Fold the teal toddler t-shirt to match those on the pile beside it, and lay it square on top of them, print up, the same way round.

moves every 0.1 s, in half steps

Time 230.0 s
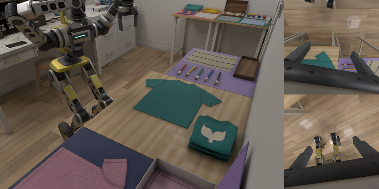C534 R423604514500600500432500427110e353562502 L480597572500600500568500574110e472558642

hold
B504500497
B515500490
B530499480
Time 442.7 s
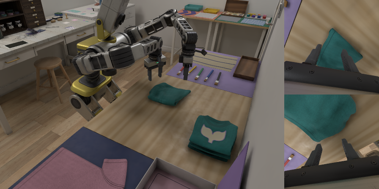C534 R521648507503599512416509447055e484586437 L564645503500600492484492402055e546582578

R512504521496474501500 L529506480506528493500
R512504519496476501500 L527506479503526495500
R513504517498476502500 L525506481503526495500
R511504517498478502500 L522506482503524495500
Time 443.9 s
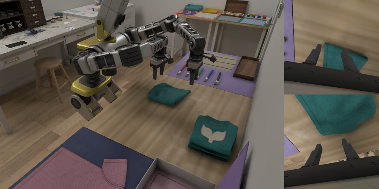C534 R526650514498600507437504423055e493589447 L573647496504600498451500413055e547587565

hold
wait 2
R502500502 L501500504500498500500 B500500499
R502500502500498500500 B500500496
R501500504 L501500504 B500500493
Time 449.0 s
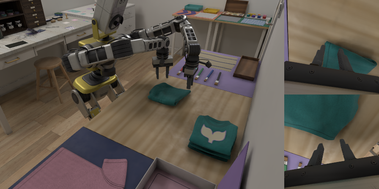C534 R532654517506600502401506490045e482588463 L570657499504600498456500410035e560589570

R502516500498536498500 L498518502500496502500
R502516500498536500500 L498516502
R500516500498536500500 L498516502500498500500
R500516500498536498500e499490512 L500518502500498500500
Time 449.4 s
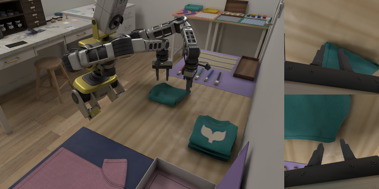C534 R533657517507600498402507518045e483587465 L569661499503600498458500409035e561590570

R498518500498534498500 L500518500500496500500
R498516500498532498500 L498516500
R498516500500522498500 L498514500500498500500
R498514500500510500500 L500514500500498500500
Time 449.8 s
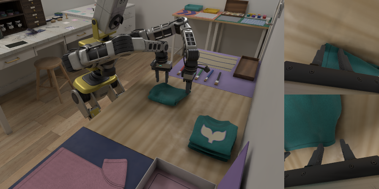C534 R532661517508600496408509538045e483586467 L569664499503600498459500409035e561592570

R498512500500504500500 L500510500
R500508500 L500508500500498500497
R498506498 L500506500500498500496
L500504500500500500509
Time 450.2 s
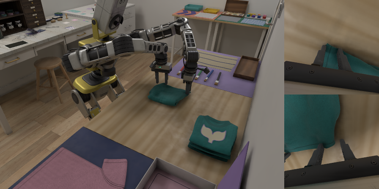C534 R532663517508600496409509541045e483587467 L569666499503600498461500408031e561592570

R500502500
hold
hold
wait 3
R498502500498500500500
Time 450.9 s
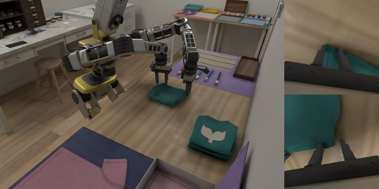C534 R532663517508600496409509541045e483587467 L569667499503600498461500408033e561592570

R498504502498500498500
R496504501497500495500
R494506501497500493500
R491506502497500493500
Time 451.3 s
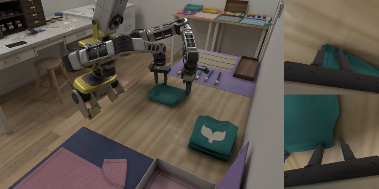C534 R531664517510599494409512541045e483586467 L569667499503600498461500408033e561592570

R491504502495500495500
R493504503497500495500
R494504501499500496500
R496500499498500498500
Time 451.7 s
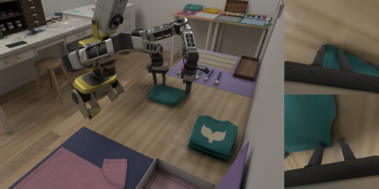C534 R530665518514599492410516540045e482584468 L569667499503600498461500408033e561592570

hold
hold
hold
R500500500500500500497
hold
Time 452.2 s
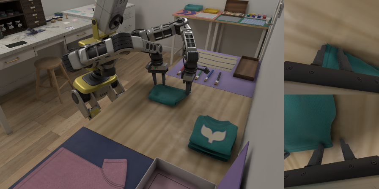C534 R529665518515598491410517540045e482584468 L569667499503600498461500408033e561592570

hold
R500500500500500500497
hold
R500502500500500500497
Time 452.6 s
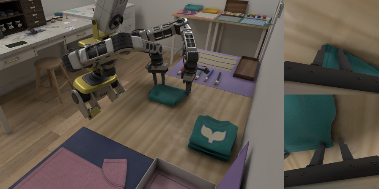C534 R529665518515598491410517540039e482584468 L569667499503600498461500408033e561592570

hold
R500500500500500500497
hold
R500500500500500500497
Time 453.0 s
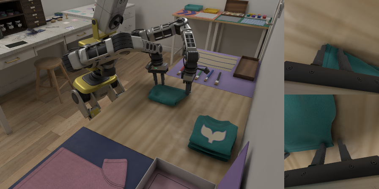C534 R529665518515598491410518540033e482584468 L569667499503600498461500408033e561592570

hold
R500500500500500500497
hold
R500500500500500502497
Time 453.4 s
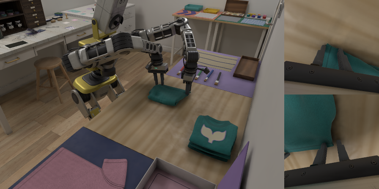C534 R529665518515598491410518540027e482584468 L569667499503600498461500408033e561592570

hold
R500500500500500500497
R500500500
R500500500500500500497
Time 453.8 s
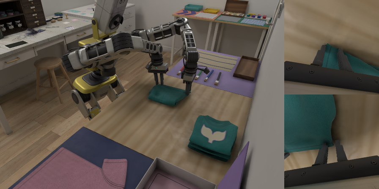C534 R529665518515599491410517540021e482584468 L569667499503600498461500408033e561592570

hold
R500500500500500500497
hold
R500500500500500500497
